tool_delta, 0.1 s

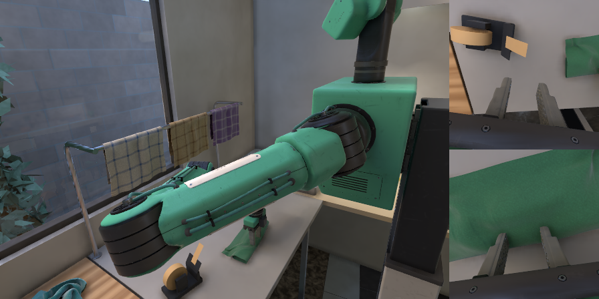R 91 705 848, 1 100 0, 55 0 84, 43. L -90 528 684, 1 100 0, 76 -1 65, 35. Base. Camera 730, -2 34 94, 100 5 0

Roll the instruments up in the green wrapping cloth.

R495501502500500500500 L500500500 B500500500
